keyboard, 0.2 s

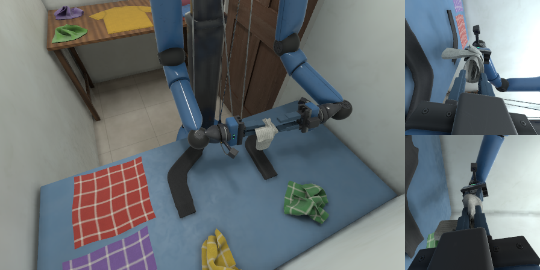R 217 535 451, 97 -2 23, -7 -97 21, 12. L 295 533 462, -97 12 -22, -18 -95 27, 28. Base. Camera 1444, 2 79 61, 100 -2 0

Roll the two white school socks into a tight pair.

R> x6 L> d4 r6 w1 k3 e2 l6 z4
